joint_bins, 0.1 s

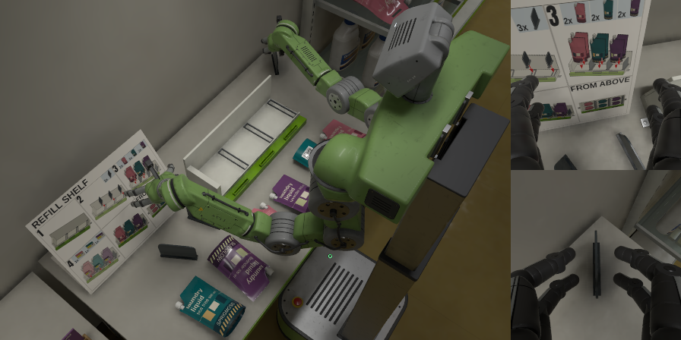R joints 16 16 45 44 3 -83 145, 688 -455 917, 44 -46 -77, -72 -69 0, 44, tips 18 -31 147, 18 29 147, -18 29 147, -18 -30 147. L joints 29 -16 62 79 63 -109 92, 580 333 1005, 69 -16 -71, -23 -97 0, 126, tips 18 74 147, 18 -74 147, -18 -74 147, -18 74 147. Torso joints 698. Base. Camera -116 758 2195, 34 -45 -83, -80 -60 0

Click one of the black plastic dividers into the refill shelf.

128 131 123 125 124 135 128 70 128 130 128 128 126 128 128 126 128 128 130 128 128 128 128 128 128 128 128 255 128 128 128 128 128 128 128 128 128 128 128 128 128 128 128 128
